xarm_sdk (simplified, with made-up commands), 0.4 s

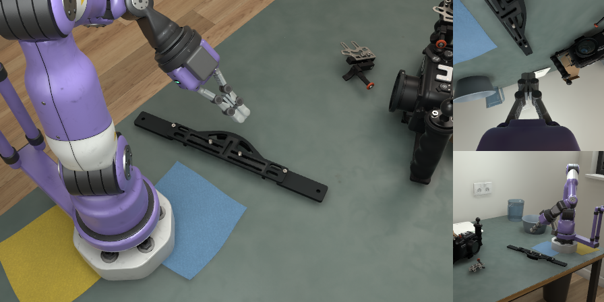R 211 -41 142, 22 -65 -73, 96 1 28, 0. Camera -123 -342 709, 40 39 -83, 67 -74 -2
arm.set_servo_cartesian([211.4, -41.0, 141.9, 158.9, 38.9, 77.1])
arm.set_gripper_position(0)

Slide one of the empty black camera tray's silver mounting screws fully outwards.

arm.set_servo_cartesian([204.8, -5.1, 77.6, 174.8, 44.6, 98.2])
